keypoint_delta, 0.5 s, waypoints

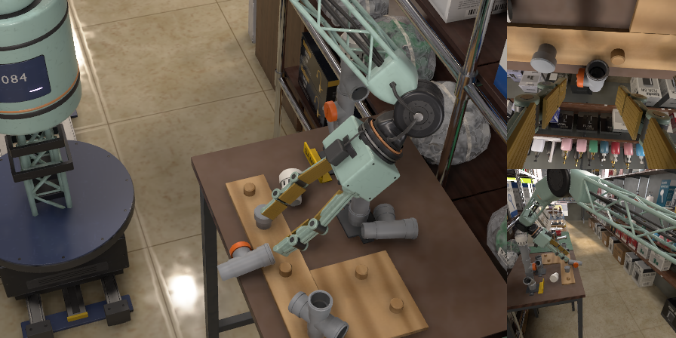R 72 1210 1005, -67 72 -19, 24 -3 -97, 81. Camera 1309, 1 72 69, 100 -2 0

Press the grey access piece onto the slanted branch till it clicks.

R478527502491494488505497492
